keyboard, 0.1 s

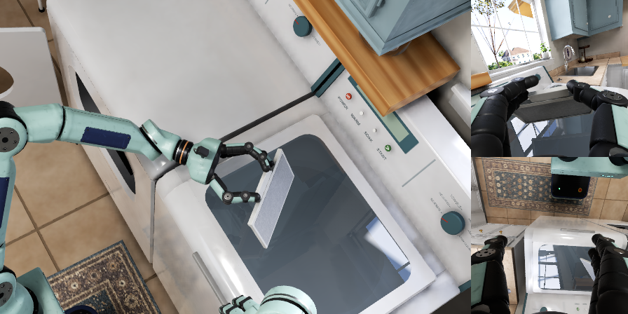R 199 1228 176, 0 100 0, -53 0 85, 152, tips 0 -92 177, 15 90 178, -15 90 178. L 231 1357 580, 94 -5 -35, -34 15 -93, 61, tips 0 44 176, 15 -29 176, -15 -52 178. Camera 2525, 12 90 42, 99 -13 0

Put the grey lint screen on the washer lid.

L> d22 f8 s3 e1 x15
